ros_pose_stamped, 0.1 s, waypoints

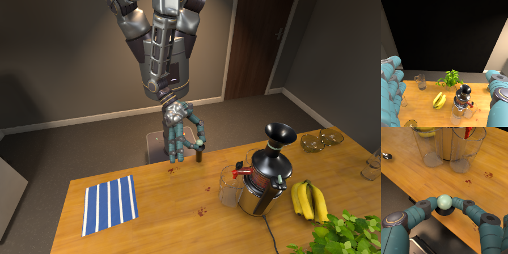R 656 66 145, 57 44 -70, 61 -79 0, 29, tips 0 -30 232, 37 157 213, 0 28 234, -37 158 212. L 646 455 818, 97 -1 -24, 0 -100 5, 202, tips 0 120 232, 37 -117 234, 0 -117 234, -37 -117 234. Camera 1251 -122 804, -72 18 -67, 25 97 -1
right_pose: {position: {x: 0.6556, y: 0.0661, z: 0.1449}, orientation: {x: -0.872, y: -0.299, z: -0.368, w: 0.125}}
right_gripper: {position: 0.0293}
right_thumb: {thumb_x: 0.0000, thumb_y: -0.0298, thumb_z: 0.2317}
right_index: {index_x: 0.0368, index_y: 0.1574, index_z: 0.2125}
right_middle: {middle_x: 0.0000, middle_y: 0.0278, middle_z: 0.2343}
right_ring: {ring_x: -0.0368, ring_y: 0.1582, ring_z: 0.2116}
left_pose: {position: {x: 0.6459, y: 0.4548, z: 0.8179}, orientation: {x: 0.788, y: 0.017, z: 0.615, w: 0.019}}
left_gripper: {position: 0.2017}
left_thumb: {thumb_x: 0.0000, thumb_y: 0.1196, thumb_z: 0.2318}
left_index: {index_x: 0.0368, index_y: -0.1169, index_z: 0.2345}
left_middle: {middle_x: 0.0000, middle_y: -0.1169, middle_z: 0.2345}
left_ring: {ring_x: -0.0368, ring_y: -0.1169, ring_z: 0.2345}

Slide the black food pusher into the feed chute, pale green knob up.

right_pose: {position: {x: 0.6615, y: 0.0702, z: 0.1885}, orientation: {x: -0.873, y: -0.294, z: -0.369, w: 0.124}}
right_gripper: {position: 0.0150}
right_thumb: {thumb_x: 0.0000, thumb_y: -0.0179, thumb_z: 0.2277}
right_index: {index_x: 0.0369, index_y: 0.1417, index_z: 0.2242}
right_middle: {middle_x: 0.0000, middle_y: 0.0093, middle_z: 0.2277}
right_ring: {ring_x: -0.0369, ring_y: 0.1413, ring_z: 0.2230}
left_pose: {position: {x: 0.6456, y: 0.4552, z: 0.8179}, orientation: {x: 0.787, y: 0.016, z: 0.616, w: 0.019}}
